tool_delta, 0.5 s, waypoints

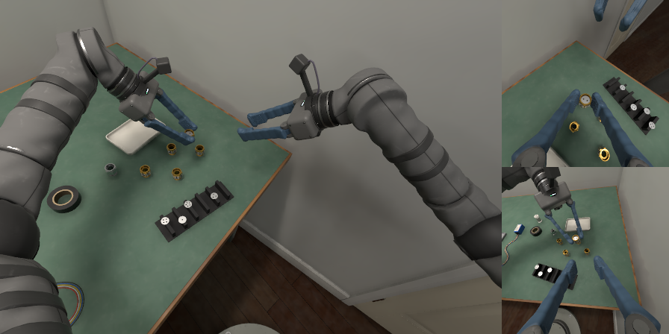R 71 409 391, -67 68 30, 41 0 91, 36. L -71 491 421, 69 72 0, -3 2 -100, 23. Camera 601, 14 81 56, 98 -17 0

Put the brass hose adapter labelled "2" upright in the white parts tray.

R500500500500500500500 L420468446550505450494
